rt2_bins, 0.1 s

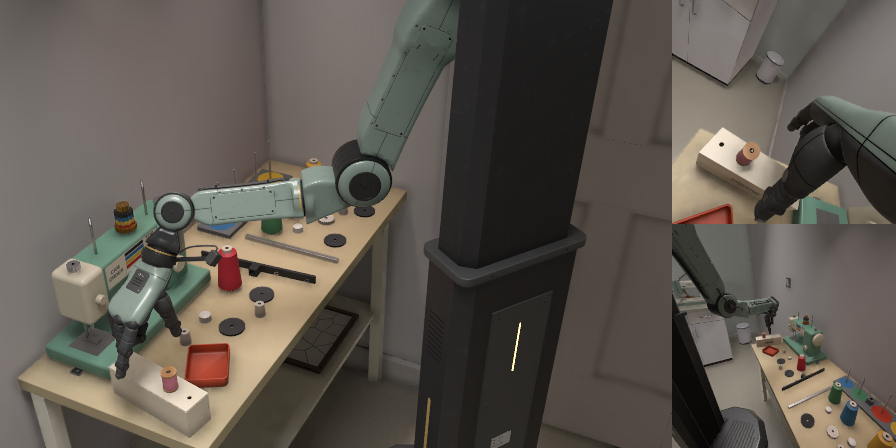R 194 541 142, 0 0 -100, -44 90 0, 83, tips 20 -13 147, 20 125 148, 7 53 95, -13 48 80. Base. Camera -918 764 1102, 74 -41 -54, -48 -88 0

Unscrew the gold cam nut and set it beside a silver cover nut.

0 128 128 130 128 128 128 82 128 132 129 129 123 129 128 128 128 128 128 128 128 128 128
